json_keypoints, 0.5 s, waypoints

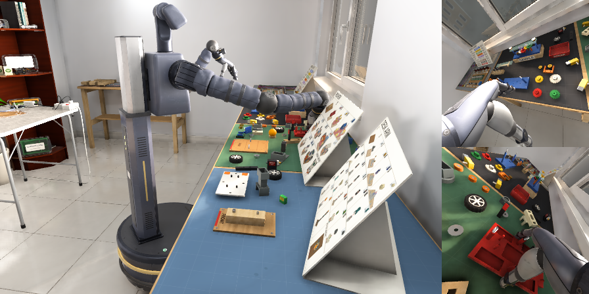R 691 -325 776, 0 0 -100, 64 77 0, 91, tips 15 -3 126, 24 103 125, 6 103 125, -10 40 64, -21 39 58. L 551 265 996, 0 0 -100, -100 0 0, 96, tips 15 12 123, 21 -106 124, 4 -106 125, -13 -107 122, -28 -104 102. Base. Camera -448 -1379 1216, 47 82 -33, 87 -50 0
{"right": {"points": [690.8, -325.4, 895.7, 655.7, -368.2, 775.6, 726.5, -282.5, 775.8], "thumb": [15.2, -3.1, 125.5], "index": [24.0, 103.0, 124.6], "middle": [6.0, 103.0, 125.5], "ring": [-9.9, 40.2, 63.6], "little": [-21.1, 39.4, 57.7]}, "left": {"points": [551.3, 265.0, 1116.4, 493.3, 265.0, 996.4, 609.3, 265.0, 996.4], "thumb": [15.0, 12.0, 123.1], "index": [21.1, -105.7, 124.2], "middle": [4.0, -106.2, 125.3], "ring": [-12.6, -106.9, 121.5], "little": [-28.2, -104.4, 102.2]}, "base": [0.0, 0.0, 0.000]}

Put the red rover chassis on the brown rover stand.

{"right": {"points": [691.9, -325.3, 969.3, 661.3, -362.6, 849.4, 722.5, -288.4, 849.3], "thumb": [16.0, 23.9, 127.3], "index": [22.9, 78.1, 127.6], "middle": [6.3, 82.4, 125.9], "ring": [-9.7, 40.0, 57.9], "little": [-21.0, 40.5, 52.1]}, "left": {"points": [552.0, 264.9, 1116.0, 493.9, 264.8, 996.1, 609.9, 264.9, 996.0]}}
